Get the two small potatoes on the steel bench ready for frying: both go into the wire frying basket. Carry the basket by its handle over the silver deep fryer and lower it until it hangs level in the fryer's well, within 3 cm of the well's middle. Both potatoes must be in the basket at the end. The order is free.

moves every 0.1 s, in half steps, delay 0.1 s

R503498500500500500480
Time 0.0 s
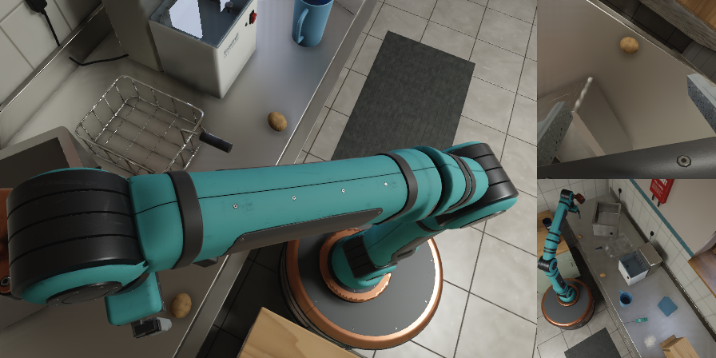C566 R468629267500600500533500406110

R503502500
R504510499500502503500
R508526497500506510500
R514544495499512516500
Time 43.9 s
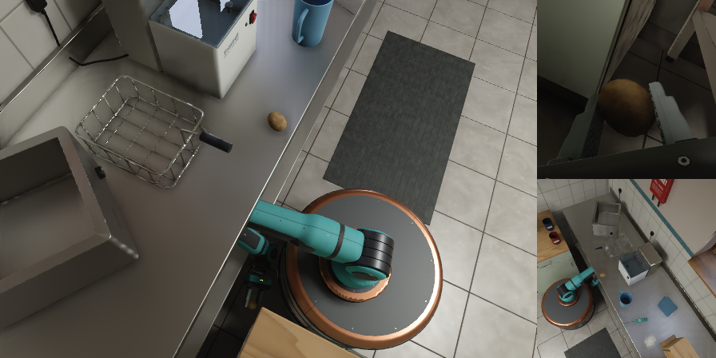C566 R503891277472520406417447513043

R495464521482508496500
R498476514488506497500
R499486508
hold
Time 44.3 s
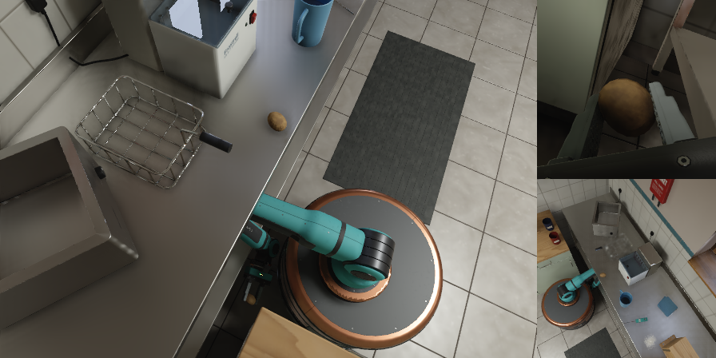C566 R502885280469512406416450522043

R501496502497500500500
hold
hold
hold
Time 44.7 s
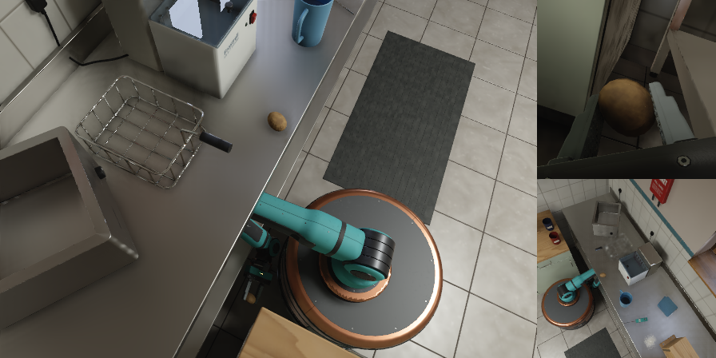C566 R502885281468510406416451523043

R500492503498502501500
R499486508494502499500
R497474520487504499500
R498464531482506498500
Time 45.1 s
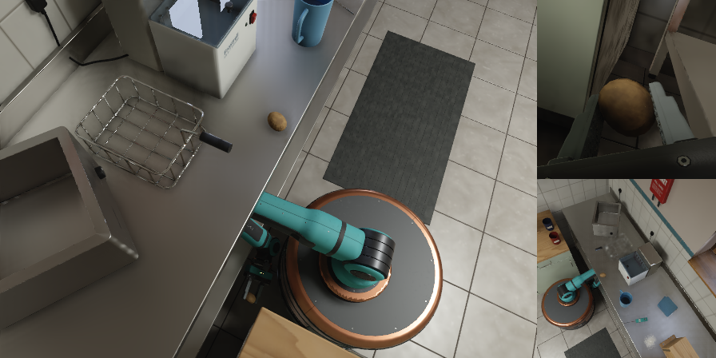C566 R502884281467509406416452525043

R498458541478508501500
R499456547478510501500
R500458552478510501500
R501460553480510502500
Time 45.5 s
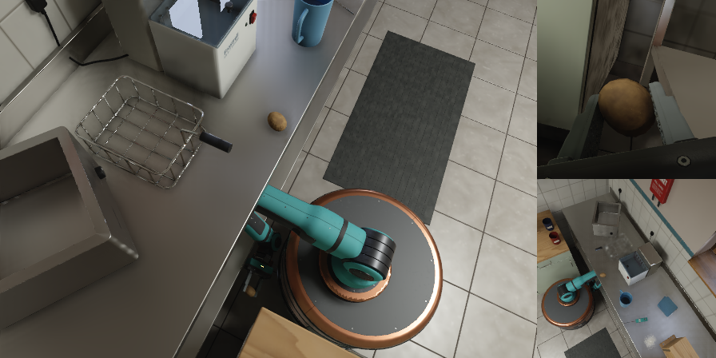C566 R501877288463498407417456534043

R502464555481510501500
R504466556482510503500
R505470558484510502500
R506474560484510502500
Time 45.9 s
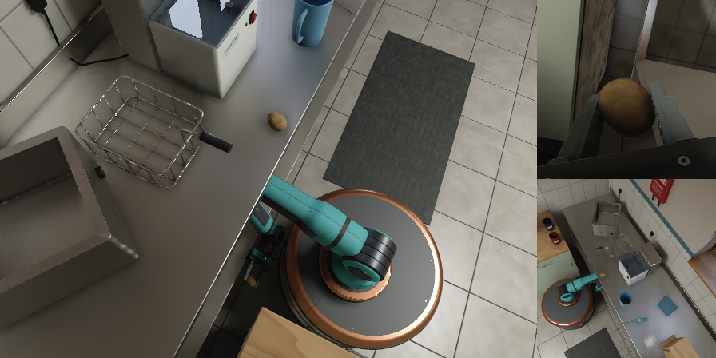C566 R501872297458488410419459543043

R507478561484510502500
R507480561485510503500
R510480562487512502500
R510480562488512504500
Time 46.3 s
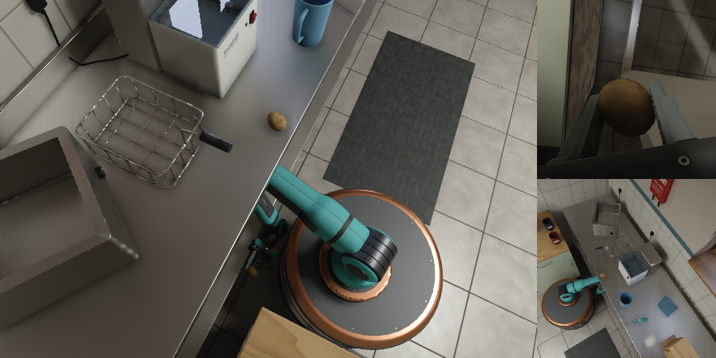C566 R502868307453480414422463551043

R510480562488512504500
R510482562486512505500
R512484561486512505500
R513484562486512505500
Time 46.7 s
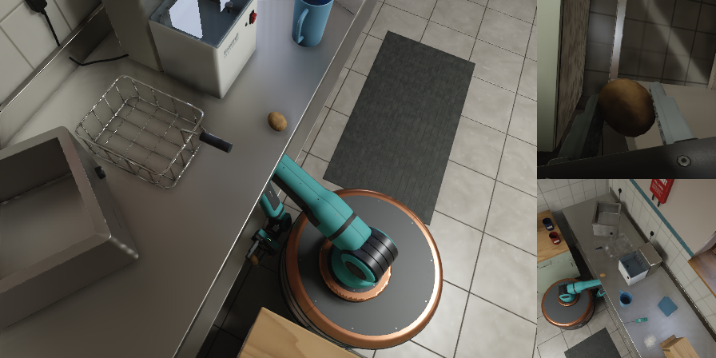C566 R504865318447473419427466559043

R514486561486512505500
R516486563486512505500
R517486562485512506500
R517486562486512508500
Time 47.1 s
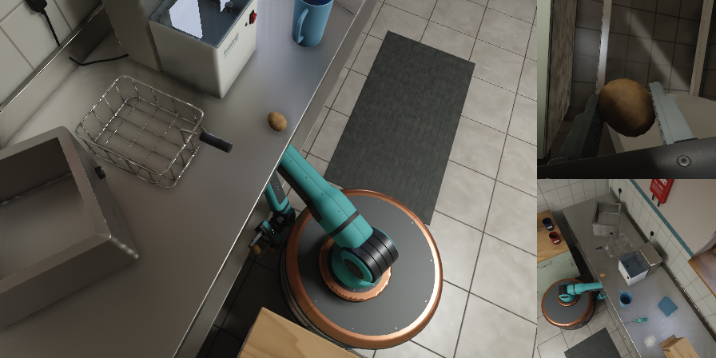C566 R506863328443466425432469566043

R519484560486510508500
R520484559486510508500
R523484560486510508500
R523484560487512509500
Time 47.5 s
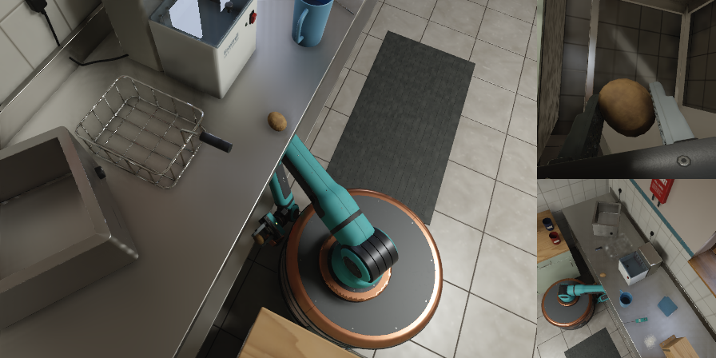C566 R509861338440458432437472573043

R525484559487512509500
R525484559490512510500
R526490557493514510500
R528496556498514511500
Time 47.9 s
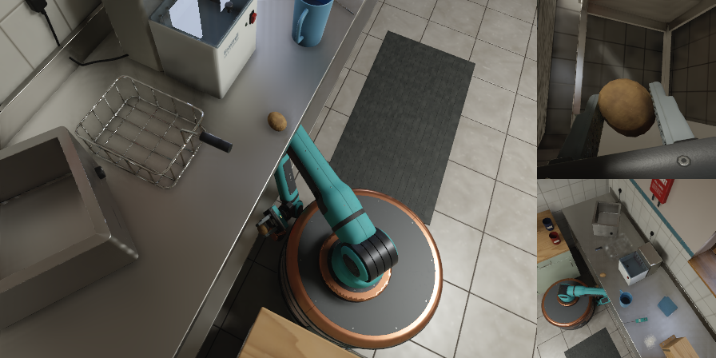C566 R512859348438450439444474579043

R527504555504518512500
R527508552509520513500
R527510547513524515500
R527512547516524516500
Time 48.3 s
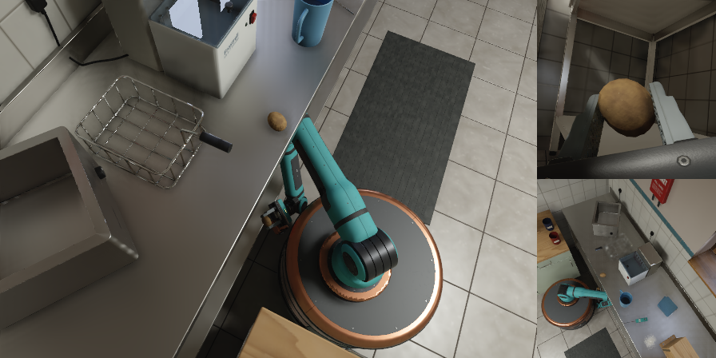C566 R517860357435447445454469583043

R527512545516526516500
R527512545518526514500
R529512548517526513500
R533510553517526510500
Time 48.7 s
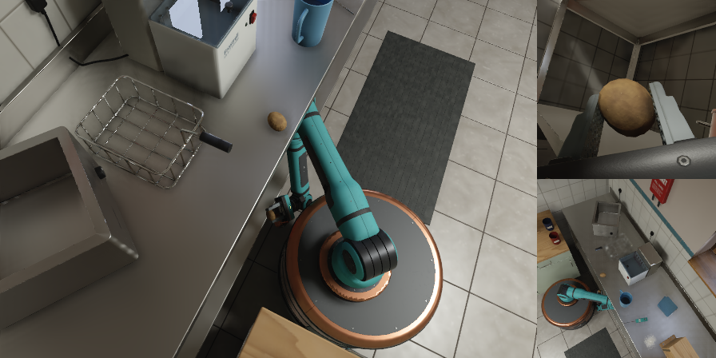C566 R521862365432447449470457585043

R535510559516526508500
R538508564513526505500
R539506565510524503500
R540506570507522500500
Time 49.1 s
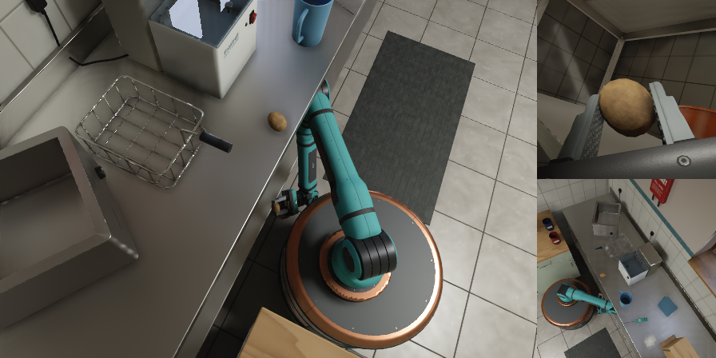C566 R527864375428448455484449584043

R544506575505522494500
R546506581505522489500
R552508586504522485500
R556508588504522482500
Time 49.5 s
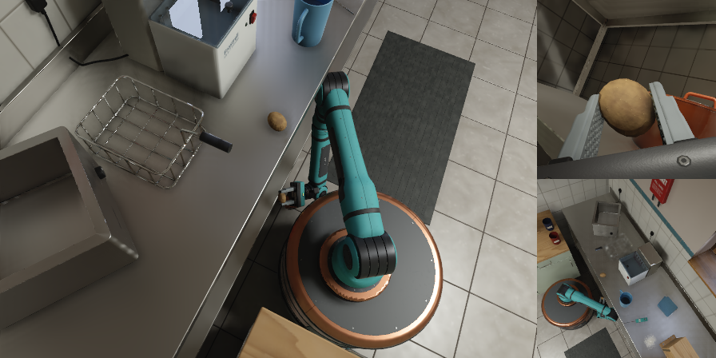C566 R534866387421452463493446584043

R562508593504522478500
R570508595502522476500
R580506595503520473500
R588500595504518475500
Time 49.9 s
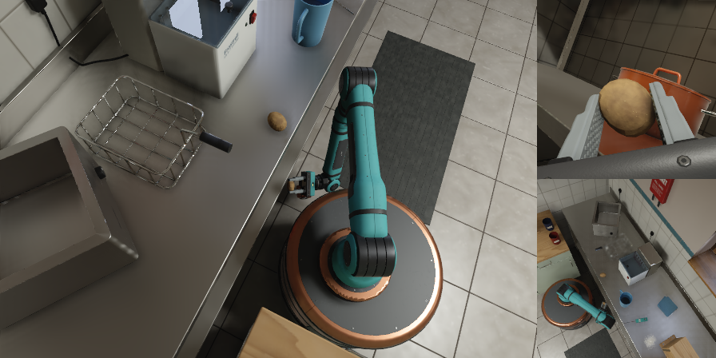C566 R544868403411463472497445584043

R592488597505516477500
R590474598508514477500
R585456594510508480500
R577442587513500483500
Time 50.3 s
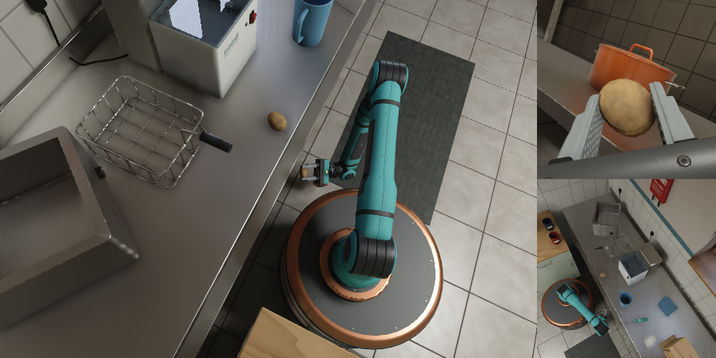C566 R559866419405477479496443582043

R570428577514492485500
R565418567517488486500
R559410558516486484500
R556408551516486484500
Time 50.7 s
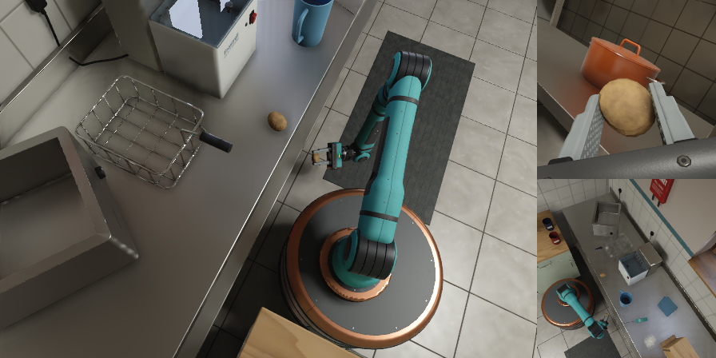C566 R570854432404487474488437577043

R549408544514486482500
R543412536513486483500
R535420529511488485500
R530430521511490487500
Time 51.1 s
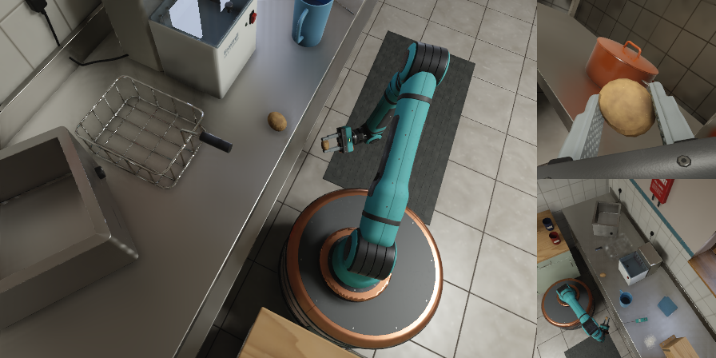C566 R578840439406499466476433570043

R522440514509492489500
R517450510507492493500
R511464505505494494500
R507476503
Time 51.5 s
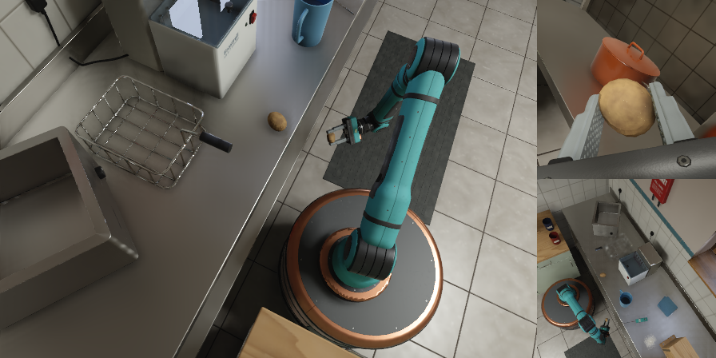C566 R582830442408507462468431565043

hold
R500492500
hold
hold
hold
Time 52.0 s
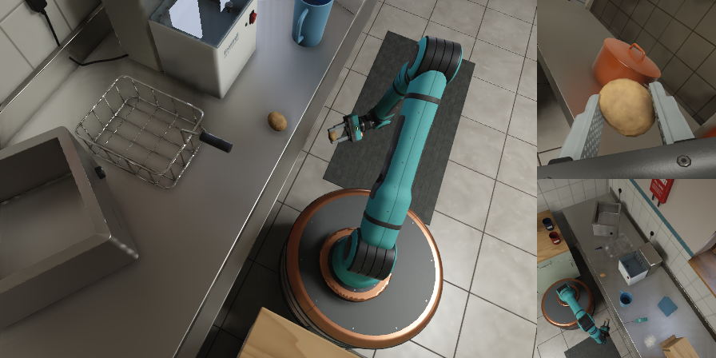C566 R583829442408508461467431565043

R502492499500498497500
R504484499502496496500
R508468501504494492500
R512454503505492489500
R518436504508488484500
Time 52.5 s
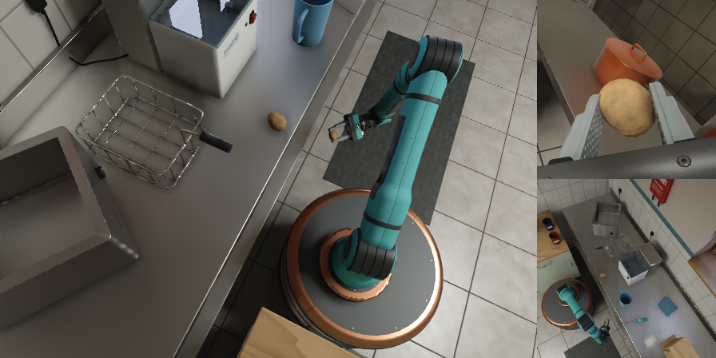C566 R583827442409510460464431563043

R523420505510486480500
R530404503514484475500
R533394501515482472500
R533388498517482468500
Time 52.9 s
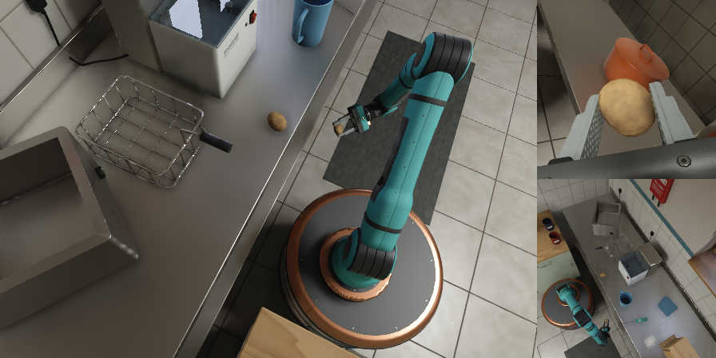C566 R588813444415524454451433556043

R532386497515484467500
R530386493517486466500
R530384491519488464500
R528386487520488466500
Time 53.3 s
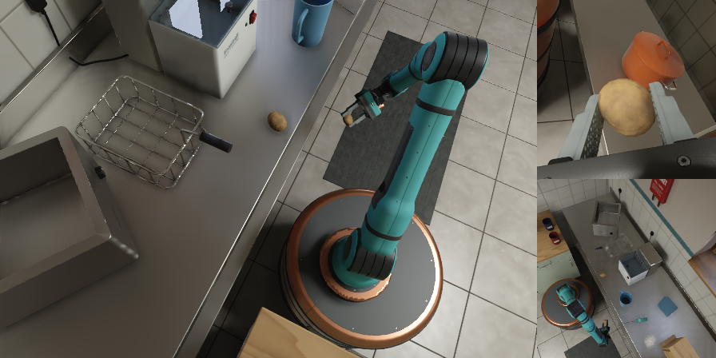C566 R593795443425544450435439544043

R527386486522488465500
R520388483522490465500
R514388482522490465500
R509390481523490464500
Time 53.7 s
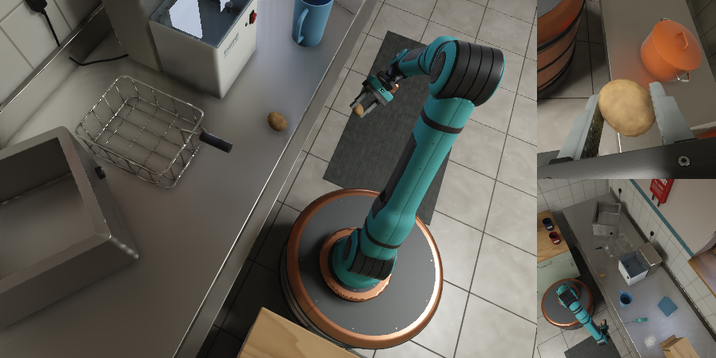C566 R597779441437561452422447534043

R505390479523490464500
R502390479526492464500
R498390477528492467500
R492390476529492469500
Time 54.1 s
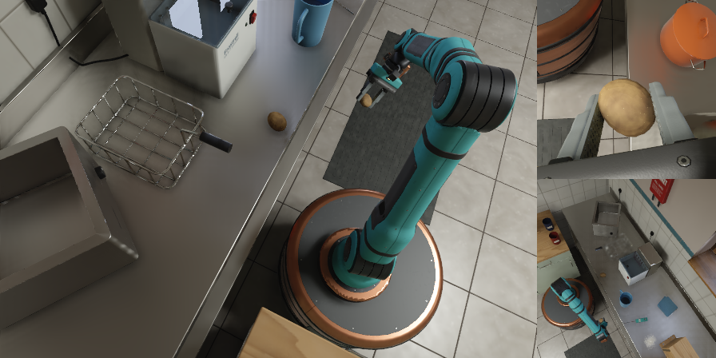C566 R598761438454579459411460524043

R489388474529492472500
R485388472530492473500
R482386471531492475500
R476386470531492478500
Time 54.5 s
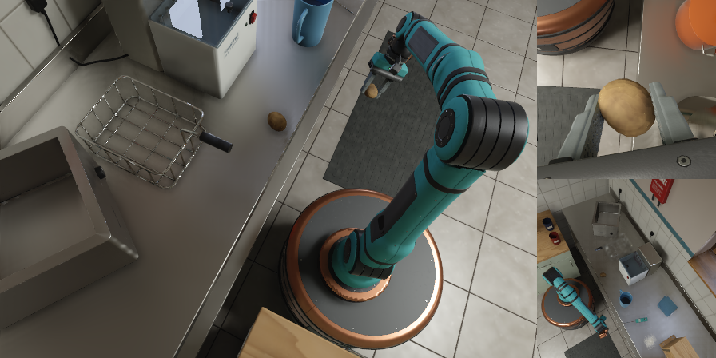C566 R597743435470591472405473514043

R475386471532490479500
R469388471532490482500
R468388469533490484500
R462388468534490485500
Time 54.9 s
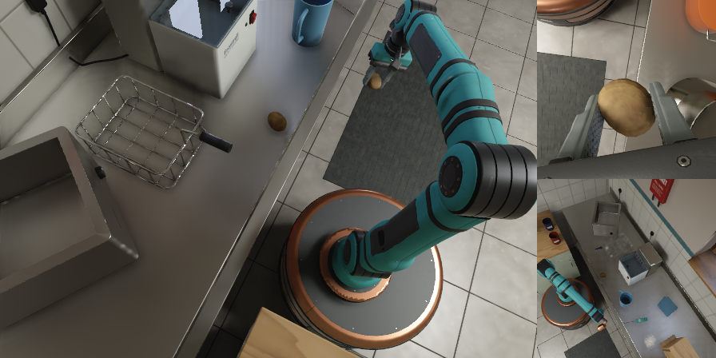C566 R592722429484598490401484503043

R460388465533488488500
R456390463532486489500
R452392458531486492500
R446396452530484493500
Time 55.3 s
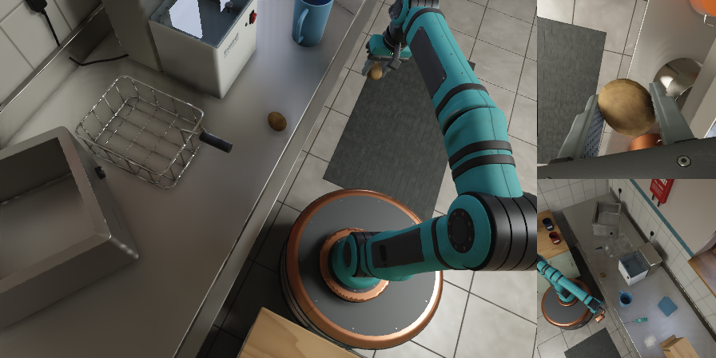C566 R586706425491599506400491495043

R439398446528482497500
R432406436523478498500
R426412428520476500500
R424420414514472499500
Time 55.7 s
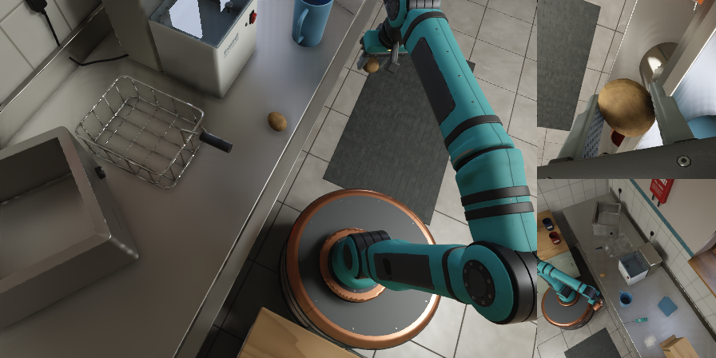C566 R575688414493597522402497483043

R424426404510470500500
R426434393506468501500
R428440386503466500500
R430444383500464500500
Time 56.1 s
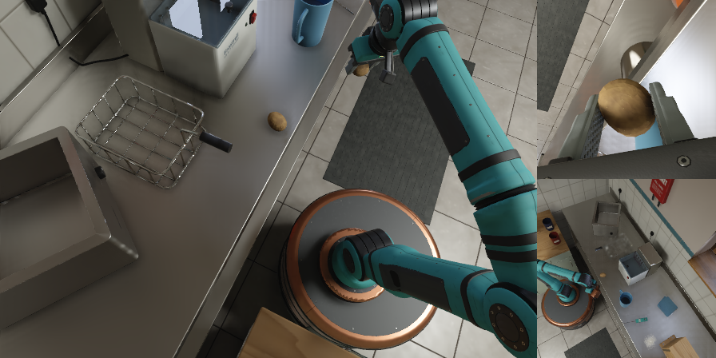C566 R564677401490596527405499468043

R430448383500462500500
R426452390500460500500
R418454399501458502500
R403452420502458503500
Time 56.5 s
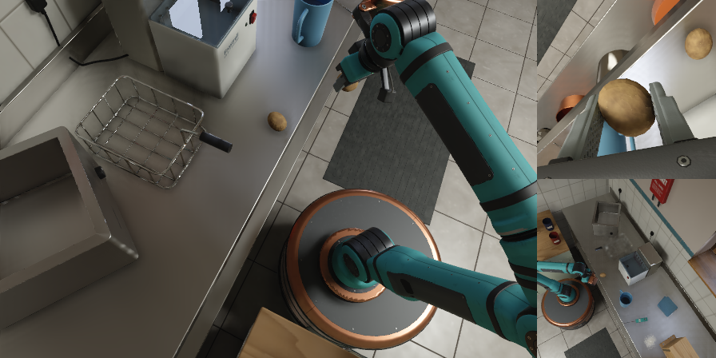C566 R552668381486595526414501449043

R390450439503458508500
R375450459504460509500
R367450472505462511500
R362452479505466511500
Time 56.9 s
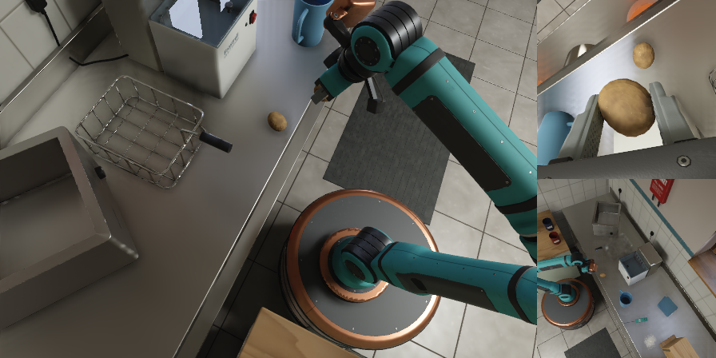C566 R535660370478594525428501431043

R360456483505468511500
R356460485505470511500
R355466486505472511500
R353474490505476511500
